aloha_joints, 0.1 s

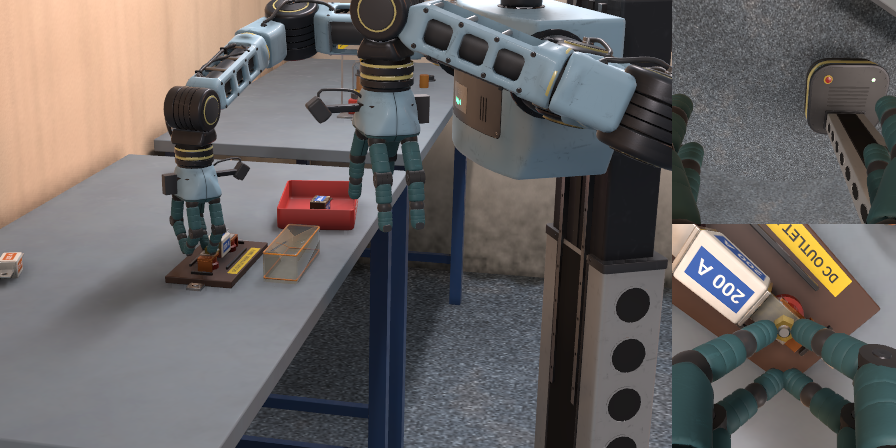R joints 93 31 -109 84 95 -72 -55, 522 -142 902, 0 0 -100, -29 96 0, 8, tips 18 -12 130, 19 12 131, -19 5 128, -19 -6 128. L joints 104 86 -81 121 -77 109 -53, 362 360 1105, 0 0 -100, 0 -100 0, 112, tips 19 66 131, 19 -66 131, -19 -66 131, -19 66 131. Torso joints 720. Base. Camera 712 1545 1466, -23 -93 -30, -97 24 0
[1.812, 1.507, -1.418, 2.111, -1.349, 1.898, -0.929, 1.00, 0.019, 0.066, 0.131, 0.019, -0.066, 0.131, -0.019, -0.066, 0.131, -0.019, 0.066, 0.131, 1.625, 0.546, -1.909, 1.474, 1.652, -1.265, -0.956, 0.07, 0.018, -0.012, 0.130, 0.019, 0.012, 0.131, -0.019, 0.005, 0.128, -0.019, -0.006, 0.128, 0.720, 0.000, 0.000, 0.000]

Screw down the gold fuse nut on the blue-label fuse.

[1.813, 1.506, -1.417, 2.110, -1.348, 1.899, -0.929, 1.00, 0.019, 0.066, 0.131, 0.019, -0.066, 0.131, -0.019, -0.066, 0.131, -0.019, 0.066, 0.131, 1.630, 0.555, -1.915, 1.471, 1.658, -1.265, -0.701, 0.00, 0.019, -0.004, 0.127, 0.019, -0.003, 0.124, -0.019, -0.003, 0.124, -0.019, 0.001, 0.125, 0.720, 0.000, 0.000, 0.000]
